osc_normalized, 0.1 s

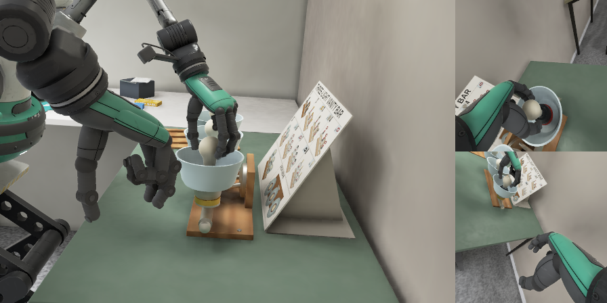R 424 -441 233, 1 -1 -100, 74 67 0, 62, tips 14 8 124, 23 85 125, 6 85 126, -10 40 66, -22 39 60. L 497 -44 178, -2 0 -100, -82 57 1, 47, tips 15 -16 124, 24 -77 126, 6 -77 125, -10 -41 66, -21 -39 59. Base. Camera 534 -945 457, 0 95 -30, 100 2 6

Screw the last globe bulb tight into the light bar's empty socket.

[0.000, 0.000, 0.000, 0.000, 0.000, 0.000, -0.29, 0.000, 0.000, 0.000, 0.000, 0.000, 0.000, 0.000, 0.000, 0.000, 0.000, 0.000, 0.000, 0.000, 0.000, 0.000, 0.002, 0.001, 0.001, 0.004, -0.005, 0.298, 0.01, 0.000, 0.000, 0.000, 0.000, 0.000, 0.000, 0.000, 0.000, 0.000, 0.000, 0.000, 0.000, 0.000, 0.000, 0.000, 0.000, 0.000, 0.000]
